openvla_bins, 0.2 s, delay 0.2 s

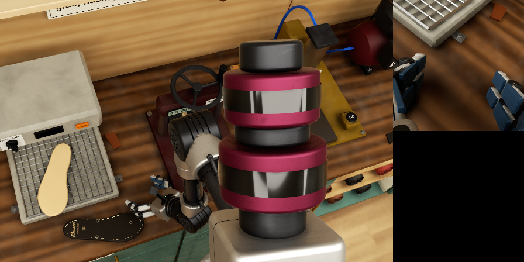R -166 199 1491, -64 -14 76, 65 -63 43, 100. Camera 1430, 11 -48 -87

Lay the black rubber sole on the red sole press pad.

127 123 118 128 127 125 218
